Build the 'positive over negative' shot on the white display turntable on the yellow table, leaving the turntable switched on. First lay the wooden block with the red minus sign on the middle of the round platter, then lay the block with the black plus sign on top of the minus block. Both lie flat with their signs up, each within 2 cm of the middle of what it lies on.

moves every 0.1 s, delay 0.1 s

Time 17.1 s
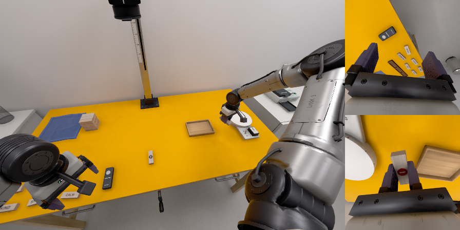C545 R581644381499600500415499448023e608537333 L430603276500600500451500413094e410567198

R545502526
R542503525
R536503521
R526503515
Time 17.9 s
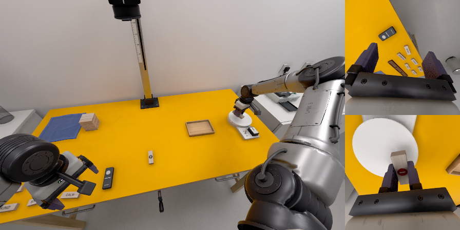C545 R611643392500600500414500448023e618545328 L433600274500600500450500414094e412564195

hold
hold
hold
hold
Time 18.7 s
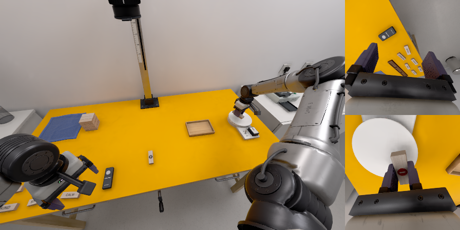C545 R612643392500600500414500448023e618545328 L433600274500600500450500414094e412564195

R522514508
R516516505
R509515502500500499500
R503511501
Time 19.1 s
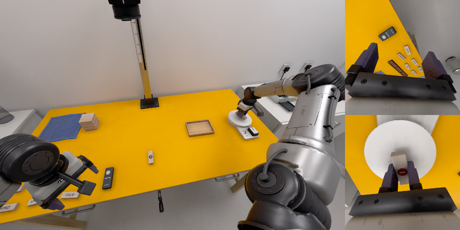C545 R620649394500600500414500448023e618551330 L433600274500600500450500414094e412564195

R501508501
R500506500500500500521
hold
hold
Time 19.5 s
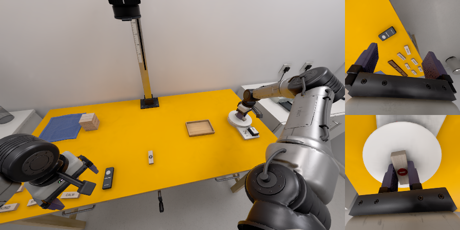C545 R620652395500600500414500449023e617554332 L433600274500600500450500414094e412564195

R500500500
hold
hold
hold
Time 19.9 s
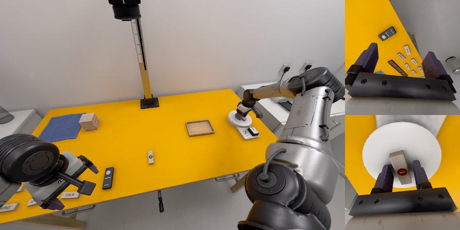C545 R620652395500600500414500449044e617554332 L433600274500600500450500414094e412564195

hold
R499486500500500500516
R495472498
R481471491e500471491
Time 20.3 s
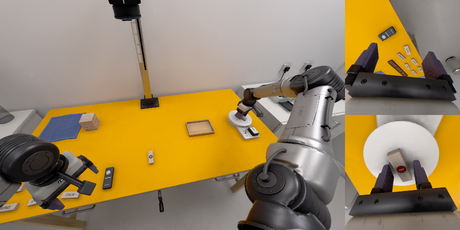C545 R614649395500600500414500449044e612554331 L427601275500600500449500414094e406565197

R464480483
R453490478499501500500
R450497477500503500500
R450500477500504500500
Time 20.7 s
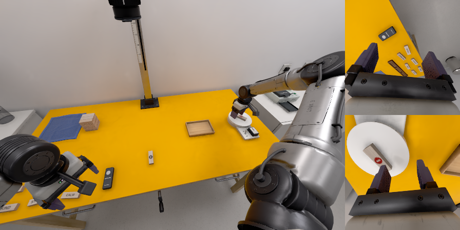C545 R600644392501600500414500448060e613544333 L430603276500600500451500413094e410567198

R450501477500504501500
R451500477500503501500
R451500476499503500500
R450501476499503500500
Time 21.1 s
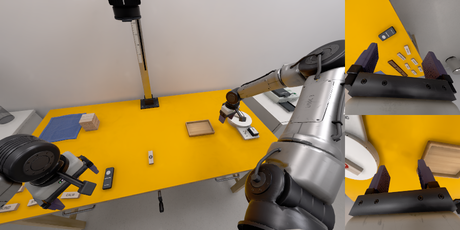C545 R583641377500600501411501454060e611535329 L433600274500600500450500414094e412564195

R450501477500504501500e481495510
R450501477500504501500
R451500477500504500500
R450500477500503500500
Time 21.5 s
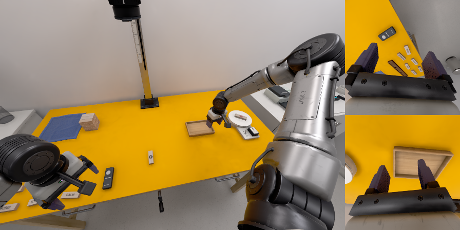C545 R562641368500600500409500459060e603532333 L433600274500600500450500414094e412564195

R450500477500503500500
R451501477500504501500
R451501477499504501500
R450501477499504500500
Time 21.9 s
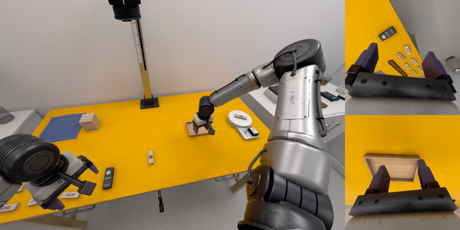C545 R541642358500600500407500463060e597537339 L433600274500600500450500414094e412564195

R452501478500503500500e493542517
R462500482500502501500
R472500487500502501500
R478499491500502500500e493524508
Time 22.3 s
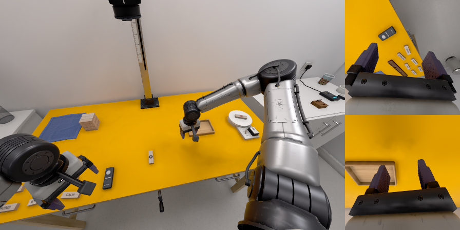C545 R519643351500600500406500467060e589554346 L427601275500600500449500414094e406565197

R480500492500502500500e481500508
R474499490500502501500e461474509
R462499484500502501500e440461509
R453500479500503500500e426463506
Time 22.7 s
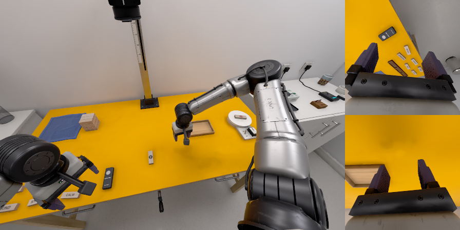C545 R513642345500600500405500470060e586555349 L433601274500600500450500414094e412564195

R449501476500503500500
R450502476500503501500
R451505477500503501500
R452509478500504500500
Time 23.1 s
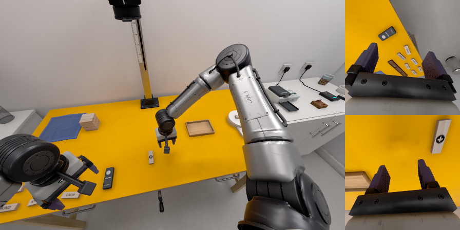C545 R486644336500600500403500475060e550544351 L427602275500600500449500414094e406566197

R453516478500504500500
R461522482499503501500
R476526488499502501500
R489522496e476510494
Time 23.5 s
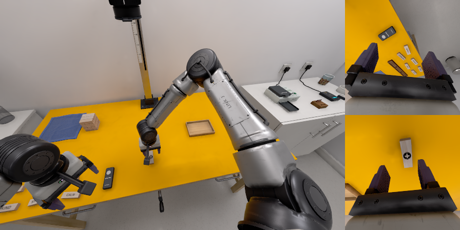C545 R468652327500600499402500480060e525546347 L427602275500600500449500414094e406566197

R496512500501501500500e487504496
R499503501e495500498
hold
hold
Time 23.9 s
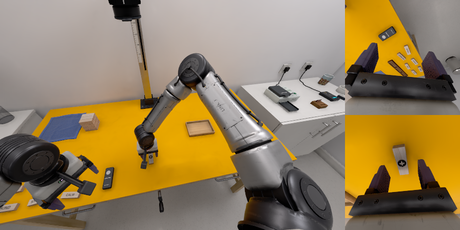C545 R472655326500600500402500480060e524548345 L433600274500600500450500414094e412564195

hold
hold
hold
hold
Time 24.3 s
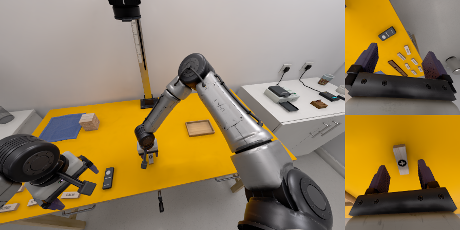C545 R473655326500600500402500480060e524548345 L433600274500600500450500414094e412564195

hold
hold
hold
hold
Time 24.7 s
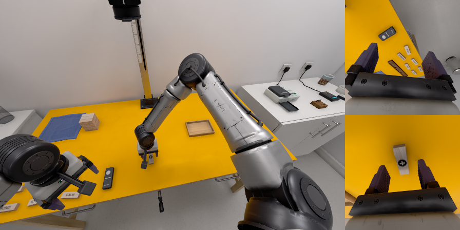C545 R473655326500600500402500480060e524548345 L433600274500600500450500414094e412564195

hold
hold
hold
hold
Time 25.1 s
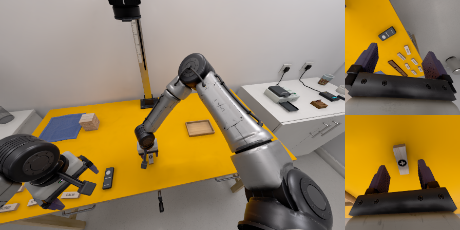C545 R473655326500600500402500480060e524548345 L433600274500600500450500414094e412564195

hold
hold
hold
hold
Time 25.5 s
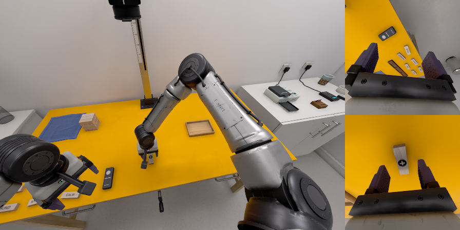C545 R473655326500600500402500480060e524548345 L433600274500600500450500414094e412564195

hold
hold
hold
hold
